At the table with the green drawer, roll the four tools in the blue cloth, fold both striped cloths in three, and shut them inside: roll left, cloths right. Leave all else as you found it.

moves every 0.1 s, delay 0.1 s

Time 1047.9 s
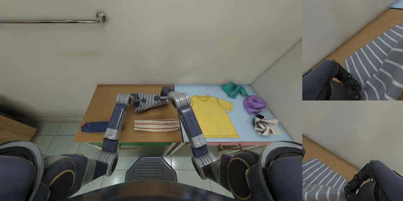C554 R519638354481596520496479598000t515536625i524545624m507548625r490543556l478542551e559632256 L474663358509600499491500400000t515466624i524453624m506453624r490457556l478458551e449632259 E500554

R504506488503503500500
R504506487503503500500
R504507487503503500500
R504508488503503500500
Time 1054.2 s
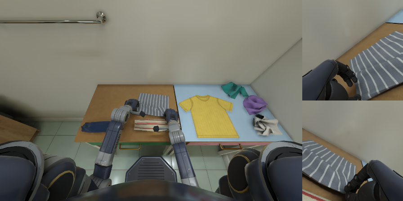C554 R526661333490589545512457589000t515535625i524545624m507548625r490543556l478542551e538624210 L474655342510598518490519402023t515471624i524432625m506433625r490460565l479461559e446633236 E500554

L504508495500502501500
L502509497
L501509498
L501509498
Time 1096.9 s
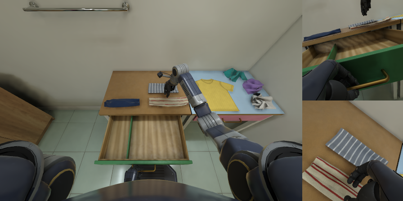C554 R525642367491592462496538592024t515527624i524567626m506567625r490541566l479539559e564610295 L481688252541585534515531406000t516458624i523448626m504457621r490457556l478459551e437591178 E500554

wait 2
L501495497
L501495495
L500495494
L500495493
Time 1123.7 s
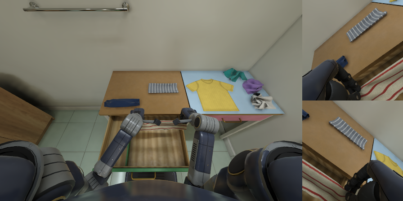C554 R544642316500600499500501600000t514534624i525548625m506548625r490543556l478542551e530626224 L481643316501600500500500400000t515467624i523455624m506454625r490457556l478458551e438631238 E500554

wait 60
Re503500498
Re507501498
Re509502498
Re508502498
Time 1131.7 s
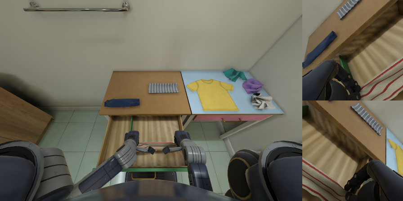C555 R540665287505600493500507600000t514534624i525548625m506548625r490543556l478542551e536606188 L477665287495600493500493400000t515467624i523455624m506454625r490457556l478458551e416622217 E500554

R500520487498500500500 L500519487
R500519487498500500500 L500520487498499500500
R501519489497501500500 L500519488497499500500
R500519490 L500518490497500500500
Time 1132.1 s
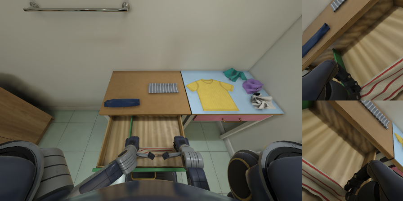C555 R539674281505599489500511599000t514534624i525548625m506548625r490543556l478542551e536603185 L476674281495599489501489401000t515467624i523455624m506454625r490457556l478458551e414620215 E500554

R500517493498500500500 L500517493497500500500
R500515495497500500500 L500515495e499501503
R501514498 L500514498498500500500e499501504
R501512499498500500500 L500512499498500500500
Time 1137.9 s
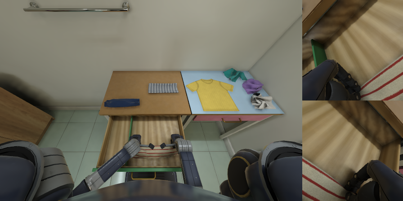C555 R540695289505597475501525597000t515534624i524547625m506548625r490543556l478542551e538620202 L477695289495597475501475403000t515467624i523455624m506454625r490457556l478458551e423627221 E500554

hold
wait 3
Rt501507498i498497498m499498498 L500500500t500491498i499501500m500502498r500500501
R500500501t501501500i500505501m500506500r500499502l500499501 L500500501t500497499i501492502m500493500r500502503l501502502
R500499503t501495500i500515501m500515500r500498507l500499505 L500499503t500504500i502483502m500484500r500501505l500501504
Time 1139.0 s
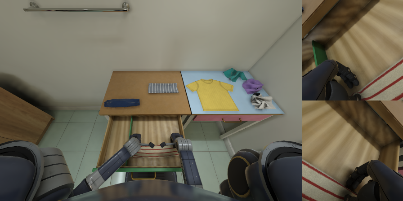C555 R540694291505597475501525597021t515528624i525564626m506565625r490540562l479540556e538620203 L477694290495597475501475403020t515471624i524437626m506435625r490459562l478461556e424627222 E500554

R500498502r500500502 L500499501i500499499r500500502
R500499501r500500502l500500502 L500499501i500501500r500500502l501500502
Rr500500502 Li500502500r500500502l500500502
hold
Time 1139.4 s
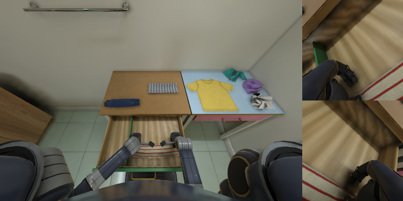C555 R540693292506597475501525597024t515527624i523566626m506566625r490540564l478540558e538621204 L477694291495597475501475403026t515473625i524432625m506433625r490459564l479461558e425627222 E500554

Rl501499501
Rt500496500i500504500m500504500 Lt500504500i500496500m500496500
R500498500t500495500 L500498499
R500496500t500496500 L501496500
R500493501501500501500 L501493501501500499500
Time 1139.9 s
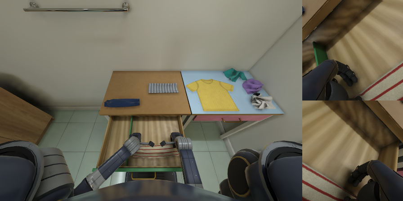C555 R540693292505597474501525597030t515524624i523569626m506569625r490540566l479539560e538621204 L477693291495597475501475403031t515476625i524430625m506431625r490459565l478461560e425627222 E500554

R500491501m500501500 L501491502
R500489502501500501500 L500489502501500499500
R500488503502500501500 L501487502502500499500
R500485503503500501500 L501485503503500499500
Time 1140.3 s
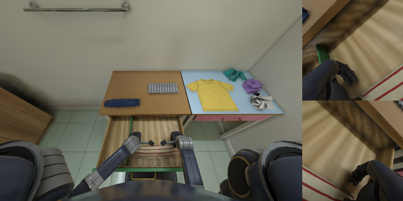C555 R539689293504597476501524597033t515523624i523570626m506571626r490540566l479539560e538621203 L477689292497597476501476403033t515477625i524429625m506430625r490459565l478461560e424627222 E500554

R500483503503500501500 L502483504503500499500
R500481504503500501500 L503481504503500499500
R500479505504500502500 L503479504504500499500
R500479505504500502500 L503479505504500499500
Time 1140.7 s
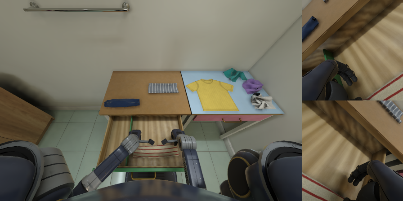C555 R539682295503598480500520598033t515523624i523570626m506571626r490540566l479539560e538620202 L478682294498598480501480402033t515477625i524429625m506430625r490459565l478461560e424627221 E500554

R501481504503500502500 L503481505503500498500
R501486503502500501500 L502486503502500499500
R500491502502500500500 L501492501502500500500
L501496501
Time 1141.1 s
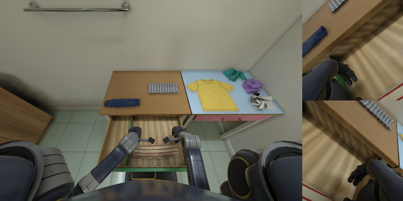C555 R540674297500599485500515599033t515523624i523570626m506571626r490540566l479539560e539619201 L479674296500599485500485401033t515477625i524429625m506430625r490459565l478461560e424627221 E500554

R500499500
hold
hold
R501495503501500501500 L501495503e499502504
R502489507 L503489507501500499500
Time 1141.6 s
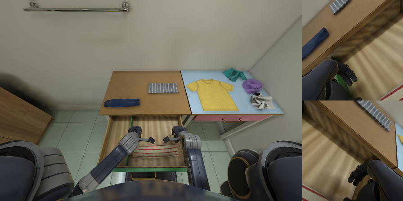C555 R539673297500599486500514599033t515523624i523570626m506571626r490540566l479539560e539619201 L479673297500599486500486401033t515477625i524429625m506430625r490459565l478461560e424627221 E500554

R503481513502500500500 L506482513503500499500
R504474519504500501500 L507475519504500500500
R505471522504500501500 L508471523504500500500
R505471525504500501500 L509470526504500499500
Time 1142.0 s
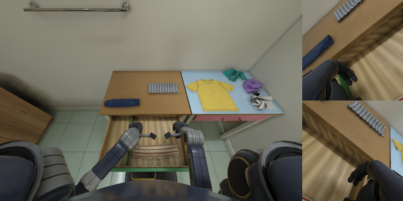C555 R541665303499600490500510600033t515523624i523570626m506571626r490540566l479539560e540623206 L481665302501599490500490401033t515477625i524429625m506430625r490459565l478461560e428629225 E500554

R505474529504500501500 L509474529504500499500
R505478532503500501500 L508479532503500499500
R505483535502500501500 L508482535502500499500
R506485537502500501500 L508484537502500499500
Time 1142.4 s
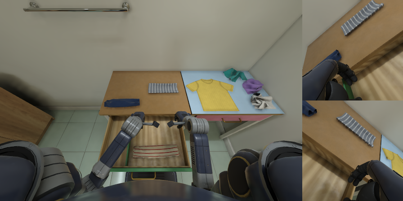C555 R543653316498600496500504600033t515523624i523570626m506571626r490540566l479539560e545630221 L485654316503600495500495400033t515477625i524429625m506430625r490459565l478461560e440633235 E500554

R506485538502500502500 L508486538502500499500
R505486538 L508486537502500499500
R505486537502500501500 L508486537502499499500
R505487537502500501500 L508486537502499499500
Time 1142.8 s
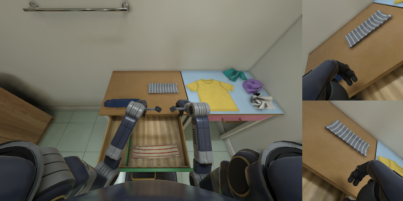C554 R541644334496600497499503600033t515523624i523570626m506571626r490540566l479539560e550632243 L485645334504600497500497400033t515477625i524429625m506430625r490459565l478461560e449631249 E500554

R505489538502501501500 L506488538502500499500
R504491539e517492538 L505491539502500499500
R503492539501500501500 L505493539
R504493539 L505494539501500499500
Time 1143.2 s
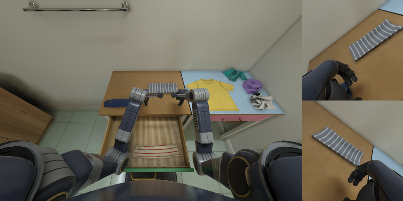C554 R543640352495600499500501600033t515523624i523570626m506571626r490540566l479539560e557629261 L488640351505600499501499400033t515477625i524429625m506430625r490459565l478461560e459628263 E500554

R503494539 L505494540
R503494540501500501500 L504494540
R502494540 L504494540e514480529
R502495539 L505495540
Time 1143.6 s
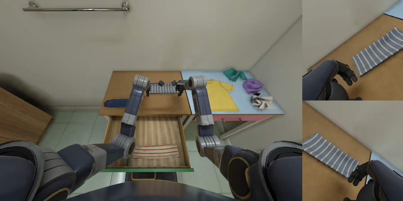C554 R545637370493600499499501600033t515523624i523570626m506571626r490540566l479539560e562623277 L490638370506600499500499400033t515477625i524429625m506430625r490459566l478461560e465620277 E500554

R503495539 L505495539501500499500
R503494540501500501500 L504494539
R502494540 L504494540
R503494539 L504494540
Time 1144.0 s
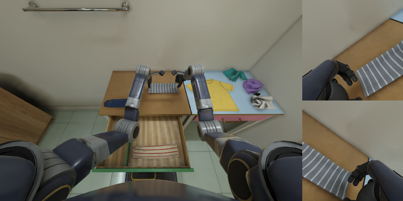C555 R549637388493600499499501600033t515523624i523570626m506571626r490540566l479539560e566614293 L495637387507600499501499400033t515477625i524429625m506430625r490459566l478461560e472611291 E500554

R503495537 L504495538
R502495534 L504495534
R501496524501501501500 L502496525
R500497514 L501497514
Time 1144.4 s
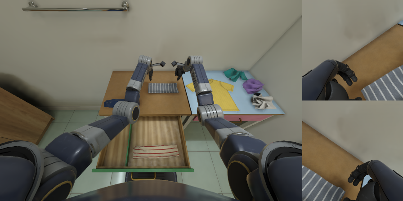C554 R548633405492600499499501600033t515523624i523570626m506571626r490540566l479539560e561600304 L495633405507600499500499400033t515477625i524429625m506429625r490459566l478461560e469593304 E500554

R500498505501500500500 L500498505
hold
hold
R500500499
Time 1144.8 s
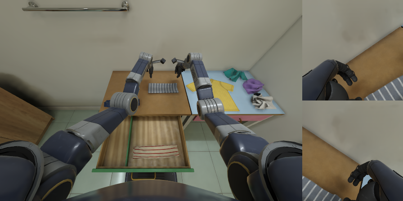C554 R548632409491600500500500600033t515523624i523570626m506571626r490540566l479539560e560595307 L495633410507600500500500400033t515477625i524429625m506429625r490459566l478461560e468586308 E500554

hold
hold
hold
hold
R499499497 L499499497
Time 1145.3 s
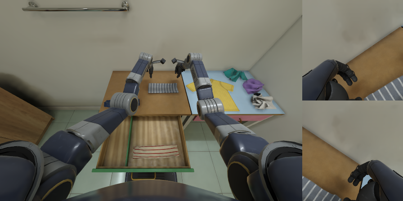C554 R548633410491600500500500600033t515523624i523570626m506571626r490540566l479539560e560595307 L495633410507600500501500400033t515477625i524429625m506429625r490459566l478461560e468586308 E500554

R498498497 L498499496
hold
L499498497
hold
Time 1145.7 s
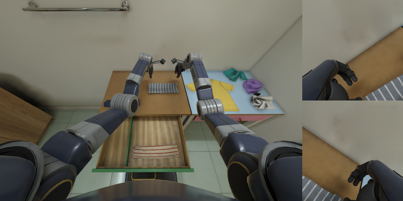C554 R548632409491600500500500600033t515523624i523570626m506571626r490540566l479539560e560596306 L495633409507600500501500400033t515477625i524429625m506429625r490459566l478461560e468587307 E500554

hold
R499500498 L499501498
R499505498e501504501 L499505498e500503502
R500513499e501512502 L499513498e500511502
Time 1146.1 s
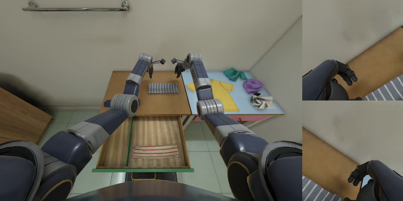C554 R548633409491600500500500600033t515523624i523570626m506571626r490540566l479539560e560596306 L495633409507600500500500400033t515477625i524429625m506429625r490459566l478461560e468588307 E500554

R500520499e500518502 L499521499e499517502
R499524499e499520501 L499524499e499519502
R500525499e499520501 L499523499e499519502
R500523498e499520501 L499522498e499519502
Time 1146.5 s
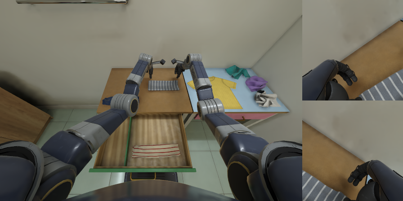C555 R552634408491600500500500600033t515523624i523570626m506571626r490540566l479539560e565595305 L500634408507600500500500400033t515477625i524429625m506429625r490459566l478461560e473587306 E500554

R499518498e499519501 L499518498e499518502
R499510498e500514502 L499511498e500515502
hold
hold
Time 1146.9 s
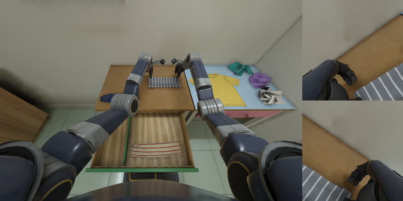C555 R550638406491600500501500600033t515523624i523570626m506571626r490540566l479539560e562601303 L497638406507600500500500400033t515477625i524429625m506429625r490459566l478461560e470593305 E500554

hold
hold
hold
R499502499 L499502498500500499500
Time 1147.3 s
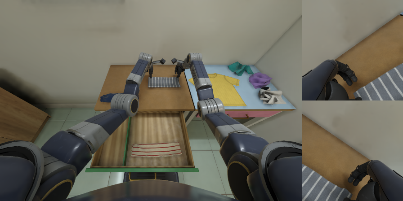C555 R550637406491600500501500600033t515523624i523570626m506571626r490540566l479539560e562601303 L497638406507600500500500400033t515477625i524429625m506429625r490459566l478461560e470593305 E500554

R499504499 L500503498
R498507497 L500507497
R498510497500500501500 L500510497500500499500
R498511497 L500512497
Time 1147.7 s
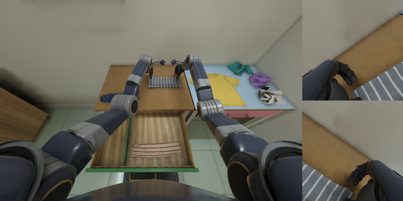C555 R550640406491600500501500600033t515523624i523570626m506571626r490540566l479539560e562601303 L498640406508600500500500400033t515477625i524429625m506429625r490459566l478461560e470593304 E500554

R499512497 L499511497
R499510498 L499510497
R499508499 L499509498
R499508498 L499508498
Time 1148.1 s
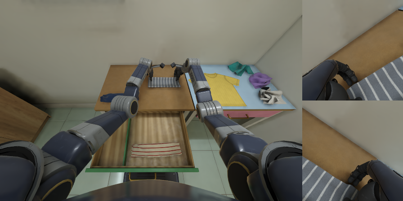C555 R549645406490599500501500600033t515523624i523570626m506571626r490540566l479539560e562603302 L498646406509600500500500400033t515477625i524429625m506429625r490459566l478461560e469595304 E500554

R499508498 L499507498
R499507498 L499507498
R499506498 L499506498
R499505499 L499504498
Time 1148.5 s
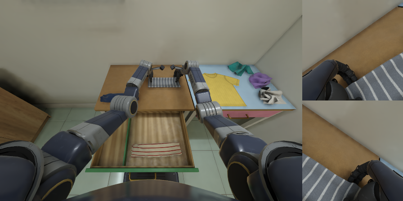C555 R549649405490599500501500600033t515523624i523570626m506571626r490540566l479539560e561604301 L498649406509600500500500400033t515478625i524429625m506429625r490459566l478461560e469595304 E500554

L499505498
R500503499 L499505498
R500503499500500501500
hold
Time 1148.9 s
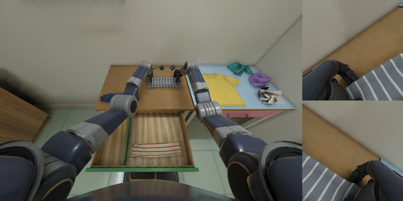C555 R549649406490599500500500600033t515523624i523570626m506571625r490540566l479539560e561604302 L498649406509600500500500400033t515478625i524429625m506429625r490459566l478461560e469594305 E500554

R500503499500500500500t501500501
Rt501504501i500495500m500496500 Lt500494500i500503500m500504500
Rt500505500m500495500 Lt500493500i500504500m500505500
R499504498t500507500i500494500m500495500 Lm500505500
Rt500507500i500494500m500495500 Lt500493499i500504500m500505500
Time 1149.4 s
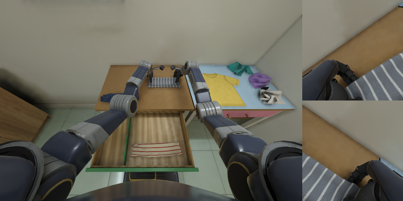C555 R549649406489599500500500600029t515523625i523567626m506568625r490540566l479539560e561604303 L498649406509600500500500400029t515476625i524431625m506433625r490459566l478461560e469594306 E500554

Ri500494500m500495500 Li500504500m500505500
Rt500507500i500494500m500495500 Lt500494500i500504500m500505500
Rt500508499i500494500m500494500 Li500504500m500505500
Rt500506499i500494500m500494500 Lt500501500i500504500m500505500
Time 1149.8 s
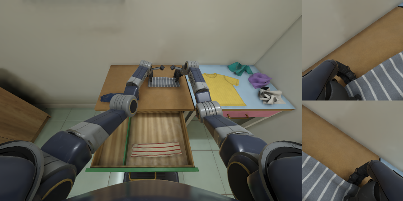C555 R549649406489599500500500600018t515528625i524560626m506562626r490540566l479539560e561604303 L498649406509600500500500400019t515471624i524436625m506439625r490459566l478461560e469594306 E500554

Rt500502499i500494500m500494500 Lt500501499i500504500m500506499
Ri500493499m500494499 Li500504500m500506499
Ri500493499m500494500 Li500504500m500505500
Ri500494499m500494500 Li500505500m500504500
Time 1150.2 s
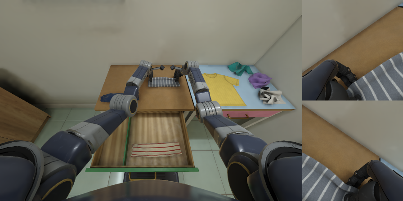C555 R549649406489599500500500600009t515530625i524553626m506555626r490540566l479539560e561604302 L498649407509600500500500400014t515472624i524441625m506445625r490459566l478461560e469594306 E500554

Rm500494500 Li500505500m500505500
Rt500504499i499499500m500499499 Li500505500m500505500
Rt500509498i499498499m500498498r500500499l500500499 Li500506500m500505500
Rt501513497i498495498m499496497r500500497l500500497 Li499506499m500503500
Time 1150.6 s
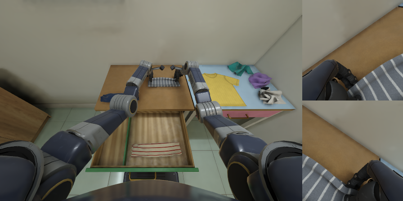C555 R549649406489599501500499600003t515530625i524548625m506549626r490540566l479539560e561604302 L498649406509600500500500400009t515472624i524446626m507451625r490459566l478461560e469594305 E500554

Rt501513497l501500497 Li499507498
Rr500500497 Lt500494500i499503499m499503499
Rm500496498r500500497l501501497 L499505497t501489499i499503499m499504498r500500498l501500498
Lt501487497i498503498m499505497r500500497
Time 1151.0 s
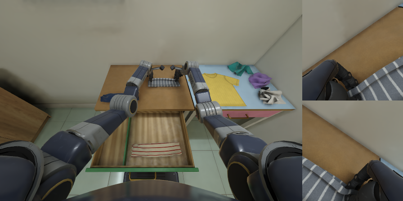C555 R549649406489599500500500600001t515532624i523546624m505549625r490540563l479539557e561604302 L498649407509600500500500400005t515472624i524452625m506453625r490459566l478461560e469594305 E500554

Rr500500497l500500498 Lt501488497i499505498l501500497
Rr500500497l500500498 Lt501489497r500500497
Rl500500498 Lr500500497l501500498
Rr500501497l500501498 Ll500500498
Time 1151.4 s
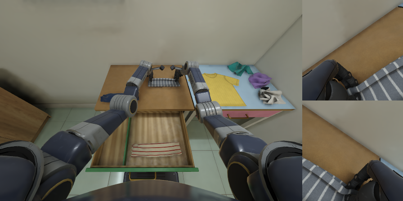C555 R549649406489599500500500600001t515532624i523546624m506549625r491540560l479540554e561604302 L498649406509600500500500400001t515469624i524452625m506453625r490459562l479461557e469594305 E500554

Lr500500497l500500498
Rl500501499 Ll500500498
Rr499501499l500501499 Lr500499497l500499498
Ll500499498
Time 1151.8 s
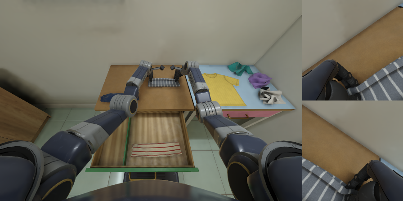C555 R549649406489599500500500600001t515532624i523546624m506549625r491541557l479541551e561604302 L498649407509600500500500400001t515469624i524452625m506453625r490459559l479461554e469594305 E500554

Rr499501499 Ll500499498
Rr500502499 Lr499499499
Ll500499499
Lr500499499
Lr500499499
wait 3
R500503498 L499504497
R500501498 L499502497
